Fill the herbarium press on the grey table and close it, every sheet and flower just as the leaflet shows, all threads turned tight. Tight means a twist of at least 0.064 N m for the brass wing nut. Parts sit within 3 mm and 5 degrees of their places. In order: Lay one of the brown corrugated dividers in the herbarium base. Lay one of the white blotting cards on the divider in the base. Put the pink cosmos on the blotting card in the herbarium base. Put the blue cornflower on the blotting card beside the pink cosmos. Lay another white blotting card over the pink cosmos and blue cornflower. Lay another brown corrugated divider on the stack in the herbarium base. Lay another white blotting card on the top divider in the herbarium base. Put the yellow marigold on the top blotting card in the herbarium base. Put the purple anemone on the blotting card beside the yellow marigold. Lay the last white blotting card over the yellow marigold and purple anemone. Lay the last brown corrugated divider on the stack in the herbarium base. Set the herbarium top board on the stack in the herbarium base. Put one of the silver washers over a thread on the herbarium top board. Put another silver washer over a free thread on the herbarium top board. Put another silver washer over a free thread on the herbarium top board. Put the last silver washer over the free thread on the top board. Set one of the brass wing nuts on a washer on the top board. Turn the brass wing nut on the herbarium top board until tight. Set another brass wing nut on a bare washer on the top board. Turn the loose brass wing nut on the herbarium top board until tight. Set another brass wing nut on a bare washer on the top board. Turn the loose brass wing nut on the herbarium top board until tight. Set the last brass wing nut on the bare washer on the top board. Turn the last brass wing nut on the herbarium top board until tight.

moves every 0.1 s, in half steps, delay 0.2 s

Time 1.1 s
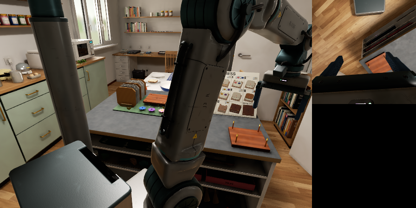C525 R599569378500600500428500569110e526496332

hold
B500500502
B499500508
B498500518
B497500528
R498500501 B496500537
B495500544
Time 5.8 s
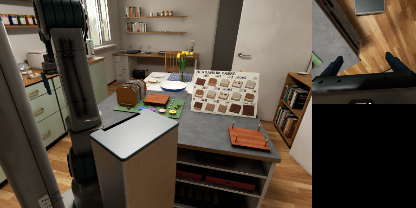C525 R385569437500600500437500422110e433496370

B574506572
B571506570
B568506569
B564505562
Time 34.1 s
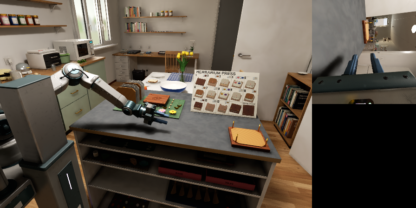C525 R516622458594518471518402495033e389561476

R499500498 B540498436
B544497429
B547497424
R500498500 B549496419
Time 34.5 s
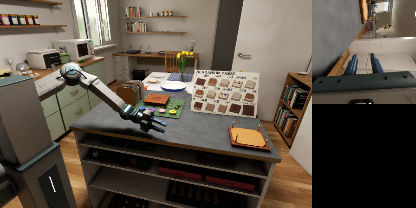C525 R510622432587518454516402492033e388561473

B551496416
B552496414
B553495414
B553495414
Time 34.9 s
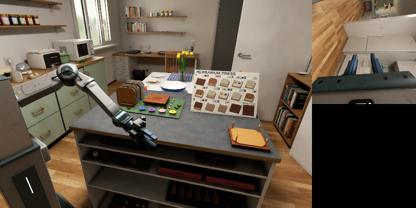C525 R495622402574518435514402488033e386561470

B552495416
B550496422
B547496426
B544497430
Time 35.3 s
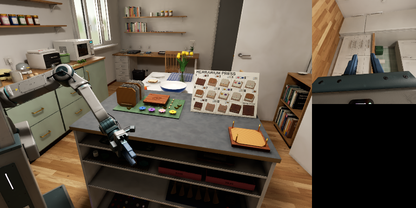C525 R472622375556518419511402485033e383561468

B541497435
B537497442
B531498449
R501502502 B526498459
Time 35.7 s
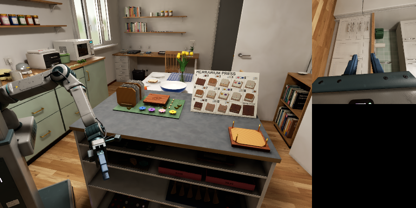C525 R450622359539518410508402483033e381561467

B520498469
R501500502 B515499478
B508499487
R503500500
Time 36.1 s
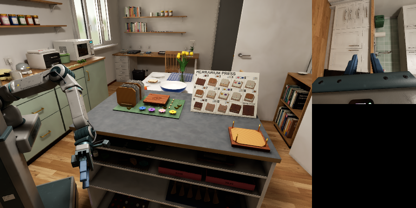C525 R438622353530518406506402483033e379561467

R501500502
hold
hold
hold
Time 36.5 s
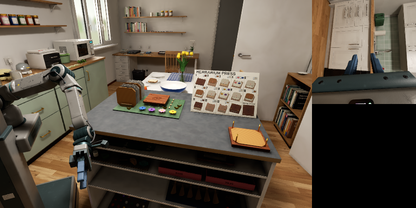C525 R437622353529518406506402483033e379561467

R500500500
hold
hold
R494498532
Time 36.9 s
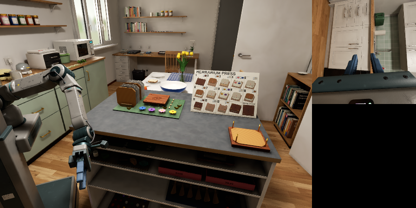C525 R437622353529518406506402483033e379561467

R488496567500498497500
R484492605
R479492621502498496500
R479492631502500496500e466458587
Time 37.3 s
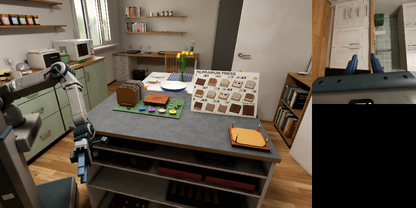C525 R435621364530518406505402483033e377557476

R479490634501500494500e461458580
R478492633501500494500
R477492631501498494500
R478492633501498494500
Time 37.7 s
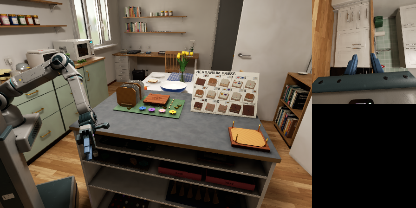C525 R431620391532518407501402481033e369548493

R479492634502496493500
R479492634503496490500
R481492633503496488500e446470554
R484494633505494486500
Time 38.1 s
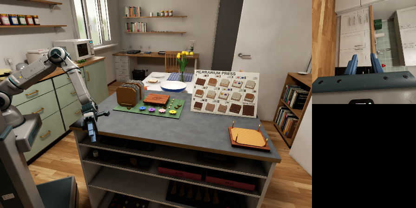C525 R427618415535518408498402480033e361544505

R484496633506494485500
R484494633507492482500
R484494633507492480500
R485496632509490478500
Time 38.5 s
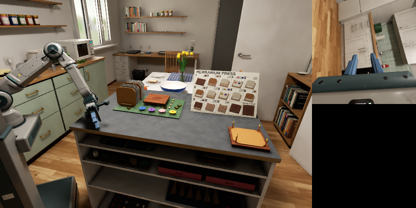C525 R423617446542517411487404475033e347538518

R486496634509490478500
R486496634510490477500
R486496634509488476500
R488496635512486476500
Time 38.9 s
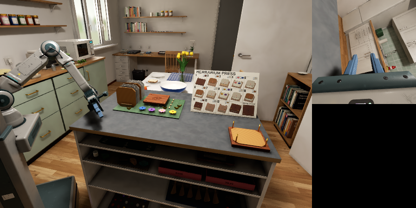C525 R420616474551516415474409468033e336537528

R490498636516486475500e459508532
R495498635518486474500e465510529
R496498634518486474500
R500498636519484473500
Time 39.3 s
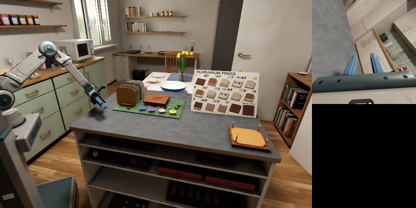C525 R418615502562514422462419455033e327539535

R505498635522482473500
R509498634524480472500
R513498636525480471500
R519500637526478468500
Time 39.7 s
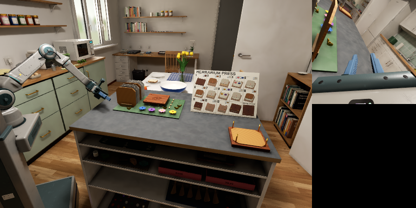C525 R418615530573512433454435439033e321545542

R525500635530476467500
R532500634533474467500
R538498635536474468500
R540500635538472471500
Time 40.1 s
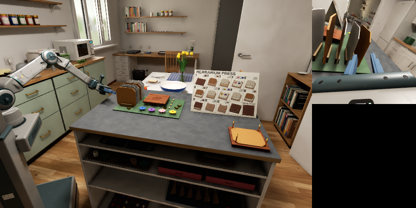C525 R423615558585507448454461420033e318556548

R539500634541470474500
R535500615536472478500
R528500589528478484500
R518500549516486491500
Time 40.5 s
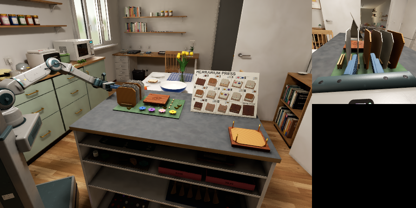C525 R430615585594501466466492406033e320570552

hold
R503498500
hold
hold
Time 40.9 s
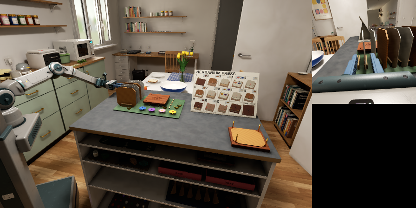C525 R432615591596500472472500404033e321574552

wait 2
R514510495500500500485
R527522489
R539526485
R542520486
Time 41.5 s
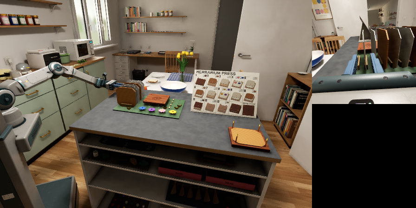C525 R434616591596500472472500404018e323576552

R539510488
R530506490
R516500495
hold
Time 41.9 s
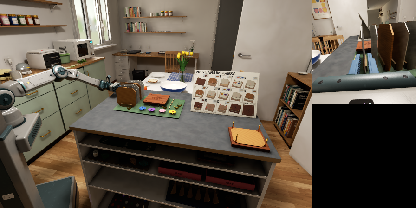C525 R442620588596500471471500404018e329581550

hold
hold
R500500500500500500482
hold
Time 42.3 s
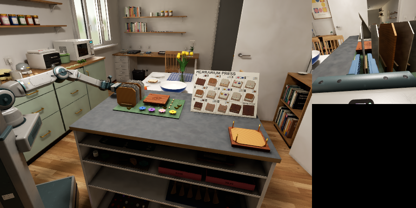C525 R443620587596500472472500404018e329581550

hold
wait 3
R500482500
R500462500
R500438500
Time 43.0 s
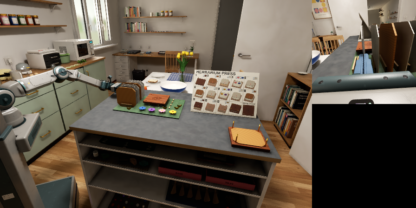C525 R443620588596500472472500404001e329580550

R492434503496500501500e492448493
R454452522472490509500
R414478543446478518500
R389492552433470521500
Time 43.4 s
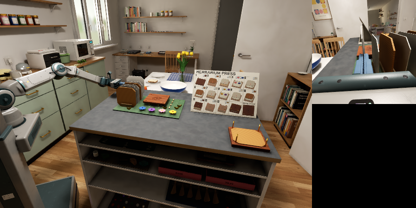C525 R442608588596500472472497404001e326570550

R387494543431468518500
R391494525428468515500
R389494509427468513500
R387494491427466510500
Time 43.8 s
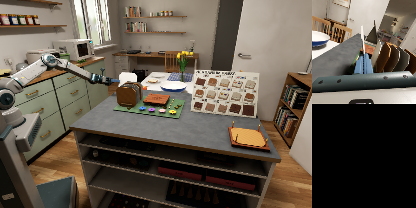C525 R420606597600504492495450413001e307554551

R389494474428464507500e420414461
R393496458433466501500e428420455
R396500449440468498500
R400506441448472497500
